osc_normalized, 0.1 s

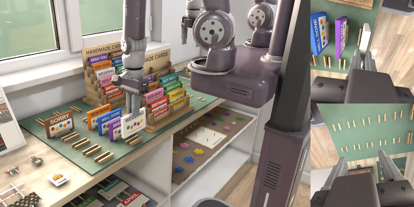R 411 -243 1021, 0 0 -100, 100 1 0, 70. L 279 289 892, 0 4 -100, -100 0 0, 11. Base. Camera -298 857 1289, 59 -69 -42, -76 -65 1

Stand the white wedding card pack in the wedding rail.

[0.000, 0.000, 0.000, 0.000, 0.000, 0.000, -0.49, 0.025, -0.008, 0.127, 0.002, -0.003, 0.000, 1.00, 0.000, 0.000, 0.000]
